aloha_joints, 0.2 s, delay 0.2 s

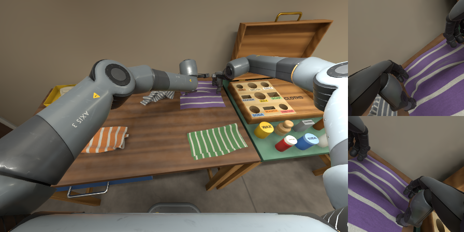R joints 83 51 -108 52 -76 30 -161, 747 -251 895, 0 -1 -100, 100 2 0, 55, tips 17 11 124, 27 82 124, 6 82 124, -16 83 121. L joints 93 8 -114 50 75 -47 86, 737 -66 897, 1 -1 -100, -99 -11 -1, 56, tips 17 -11 124, 27 -83 125, 6 -83 125, -16 -82 121. Torso joints 667. Base. Head 0 52. Camera 126 0 1415, 62 0 -79, 0 -100 0
[1.628, 0.147, -1.996, 0.879, 1.316, -0.813, 1.495, 0.58, 0.017, -0.011, 0.124, 0.027, -0.083, 0.125, 0.006, -0.083, 0.125, -0.016, -0.082, 0.121, 1.454, 0.887, -1.877, 0.910, -1.327, 0.515, -2.815, 0.57, 0.017, 0.011, 0.124, 0.027, 0.082, 0.124, 0.006, 0.082, 0.124, -0.016, 0.083, 0.121, 0.667, 0.000, 0.000, 0.000, 0.002, 0.907]

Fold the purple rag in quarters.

[1.585, 0.095, -2.038, 0.803, 1.327, -0.774, 1.495, 0.58, 0.017, -0.011, 0.124, 0.027, -0.083, 0.125, 0.006, -0.083, 0.125, -0.016, -0.082, 0.121, 1.407, 0.847, -1.868, 0.857, -1.321, 0.485, -2.834, 0.57, 0.017, 0.011, 0.124, 0.027, 0.082, 0.124, 0.006, 0.082, 0.125, -0.015, 0.083, 0.121, 0.667, 0.000, 0.000, 0.000, 0.004, 0.906]
